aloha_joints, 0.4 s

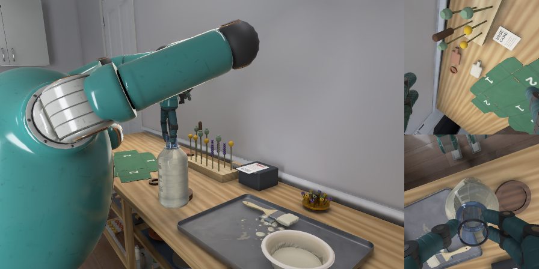R joints 118 47 -75 119 110 -87 22, 336 -25 263, 0 -1 -100, 26 97 0, 26, tips 0 -22 145, 12 20 146, -12 22 146. L joints 110 70 -77 99 -105 105 -109, 553 323 317, 30 46 -83, -85 -26 -45, 126, tips 0 75 145, 12 -74 146, -12 -74 146. Torso joints 457. Base. Camera -47 -781 447, 54 82 -21, 83 -55 -3
[1.921, 1.216, -1.339, 1.730, -1.839, 1.827, -1.909, 1.00, 0.000, 0.075, 0.145, 0.012, -0.074, 0.146, -0.012, -0.074, 0.146, 2.066, 0.828, -1.305, 2.069, 1.920, -1.516, 0.378, 0.21, 0.000, -0.022, 0.145, 0.012, 0.020, 0.146, -0.012, 0.022, 0.146, 0.457, 0.000, 0.000, 0.000]

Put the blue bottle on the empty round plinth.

[1.919, 1.218, -1.339, 1.730, -1.839, 1.825, -1.910, 1.00, 0.000, 0.076, 0.145, 0.012, -0.074, 0.146, -0.012, -0.074, 0.146, 2.077, 0.746, -1.312, 1.963, 1.910, -1.528, 0.356, 0.09, 0.000, 0.007, 0.132, 0.012, -0.004, 0.135, -0.012, -0.003, 0.136, 0.457, 0.000, 0.000, 0.000]
